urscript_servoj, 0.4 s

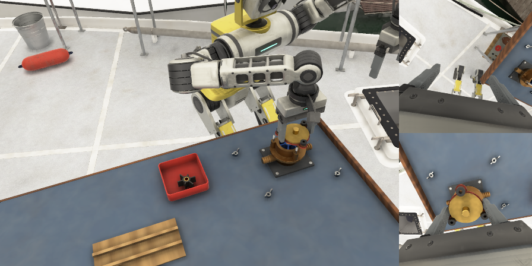R joints 129 40 -109 91 -61 97 -116, 448 -201 971, 1 0 -100, -28 -96 0, 75. L joints 138 22 -117 74 -47 98 -136, 459 131 1041, 0 0 -100, 0 -100 0, 110. Torso joints 237. Base. Camera 857 -721 1642, -61 34 -72, 55 83 -8
servoj([2.2499, 0.6973, -1.9080, 1.5827, -1.0696, 1.6851, -2.0331]) # right
rq_move(82) # right
servoj([2.4124, 0.3850, -2.0428, 1.2856, -0.8150, 1.7143, -2.3744]) # left
rq_move(0) # left
set_torso([0.237])
set_base([0.000, 0.000, 0.0000])

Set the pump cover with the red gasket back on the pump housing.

servoj([2.2682, 0.7414, -1.9288, 1.6970, -1.0616, 1.6466, -1.9773]) # right
rq_move(96) # right
servoj([2.4130, 0.3858, -2.0431, 1.2880, -0.8158, 1.7129, -2.3735]) # left
